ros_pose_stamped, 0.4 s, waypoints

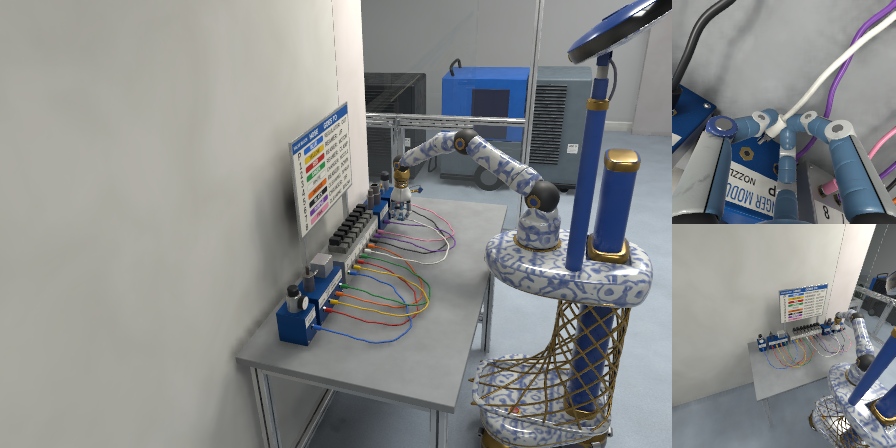R 623 -234 874, 3 0 -100, -18 98 0, 7, tips 0 -15 146, 7 8 144, -4 8 142. Base. Camera 40 1808 1928, 36 -82 -45, -93 -37 -7
pose: {position: {x: 0.6233, y: -0.2335, z: 0.8743}, orientation: {x: -0.088, y: 0.996, z: 0.000, w: 0.015}}
gripper: {position: 0.0070}
thumb: {thumb_x: 0.0000, thumb_y: -0.0154, thumb_z: 0.1459}
index: {index_x: 0.0067, index_y: 0.0076, index_z: 0.1436}
middle: {middle_x: -0.0043, middle_y: 0.0078, middle_z: 0.1418}
base: {forward: 0.0000, left: 0.0000, turn_left: 0.000}

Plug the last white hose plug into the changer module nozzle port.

pose: {position: {x: 0.6253, y: -0.2340, z: 0.8739}, orientation: {x: -0.090, y: 0.996, z: -0.001, w: 0.019}}
gripper: {position: 0.0085}
thumb: {thumb_x: 0.0000, thumb_y: 0.0077, thumb_z: 0.1328}
index: {index_x: -0.0143, index_y: -0.0083, index_z: 0.1266}
middle: {middle_x: 0.0112, middle_y: -0.0066, middle_z: 0.1282}
base: {forward: 0.0000, left: -0.0001, turn_left: 0.000}
